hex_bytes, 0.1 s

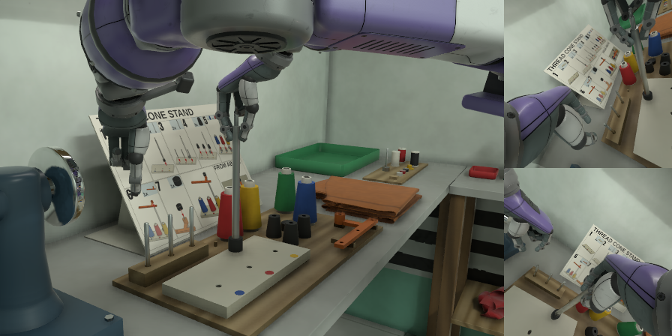R -23 112 791, 0 100 0, -81 0 58, 5, tips 15 37 124, 24 58 125, 7 56 125, -10 42 57. L -178 177 684, 0 100 0, 27 0 -96, 10, tips 15 -29 124, 15 -64 125, 6 -43 75, -10 -40 66. Base. Camera 360, 0 21 98, 100 -1 0

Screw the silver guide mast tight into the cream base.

8078028017FB7FCA87FFF80E8087F7800800800800800800800800800800800800800800800E54800800800800800800800800800800800800800800800
